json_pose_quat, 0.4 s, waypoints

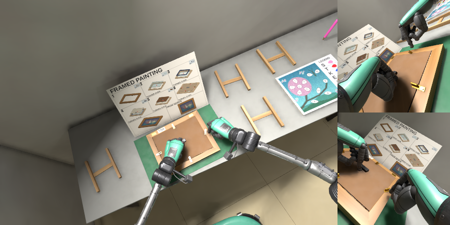R 642 -147 51, 27 28 -92, 89 30 35, 0, tips 21 44 80, 17 47 124, 6 43 74, -10 40 66, -22 39 60. L 637 -3 32, 28 -29 -91, -71 58 -40, 0, tips 21 -44 80, 17 -51 125, 6 -44 74, -10 -40 67, -22 -38 60. Base. Camera 380 14 1009, 42 -2 -91, -37 -92 -15
{"right": {"position": [0.642, -0.147, 0.051], "rotation": [0.032, 0.558, 0.806, 0.198], "gripper": 0.000, "thumb": [0.021, 0.044, 0.080], "index": [0.017, 0.047, 0.124], "middle": [0.006, 0.043, 0.074], "ring": [-0.010, 0.040, 0.066], "little": [-0.022, 0.039, 0.060]}, "left": {"position": [0.637, -0.003, 0.032], "rotation": [0.068, -0.413, 0.887, -0.196], "gripper": 0.000, "thumb": [0.021, -0.044, 0.080], "index": [0.017, -0.051, 0.125], "middle": [0.006, -0.044, 0.074], "ring": [-0.010, -0.040, 0.067], "little": [-0.022, -0.038, 0.060]}, "base": [0.000, 0.000, 0.000]}

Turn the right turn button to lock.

{"right": {"position": [0.649, -0.137, 0.030], "rotation": [0.030, 0.576, 0.794, 0.193], "index": [0.017, 0.047, 0.125], "little": [-0.022, 0.039, 0.061]}, "left": {"position": [0.636, -0.002, 0.010], "rotation": [0.060, -0.416, 0.889, -0.180], "middle": [0.006, -0.043, 0.074], "ring": [-0.010, -0.040, 0.066]}}
